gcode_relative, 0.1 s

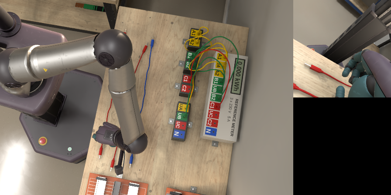R 353 -110 68, 1 3 -100, -100 1 -1, 10, tips 17 29 107, 18 64 107, 7 44 74, -10 40 66, -22 39 59. Base. Camera 540 -175 1435, -7 19 -98, 96 28 -2

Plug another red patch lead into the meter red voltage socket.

G91 G1 X-4.0 Y-7.0 Z-7.3 A-2.1 B0.0 C0.8 S9.7
